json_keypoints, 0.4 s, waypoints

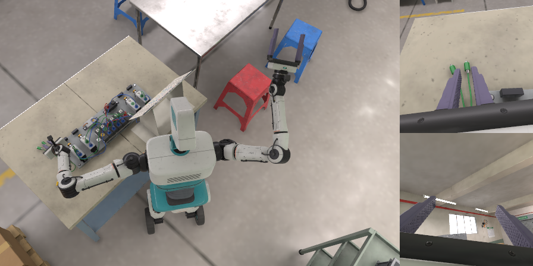R 381 -535 862, 74 -25 63, -13 -96 -23, 128. L 372 733 66, 55 50 -67, 68 -73 0, 22. Base. Camera -562 187 1995, 41 -18 -90, -19 -98 10
{"right": {"points": [292.7, -504.9, 786.5, 391.0, -464.1, 879.0, 371.5, -606.6, 844.2]}, "left": {"points": [306.4, 672.2, 146.7, 386.3, 717.2, 66.4, 357.4, 748.3, 66.3]}, "base": [0.0, 0.0, 0.000]}

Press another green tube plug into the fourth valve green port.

{"right": {"points": [293.7, -504.2, 786.6, 392.0, -463.4, 879.0, 372.5, -605.9, 844.3]}, "left": {"points": [334.0, 697.7, 110.1, 416.1, 740.2, 29.7, 382.4, 776.4, 29.7]}, "base": [-0.1, 0.0, 0.000]}
